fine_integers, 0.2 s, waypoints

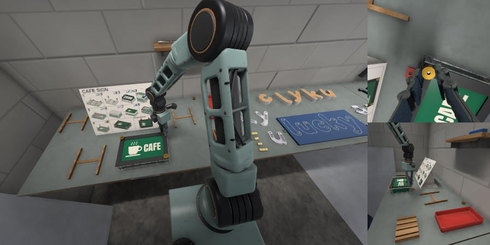R 441 179 87, -1 0 -100, -81 -59 0, 24. Base. Head -8 50. Camera -5 123 690, 63 -9 -77, -15 -99 0
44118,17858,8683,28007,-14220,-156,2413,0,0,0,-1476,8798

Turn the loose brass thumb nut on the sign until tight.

44125,17959,8619,23705,-20599,-282,0,5,-31,0,-1332,8724
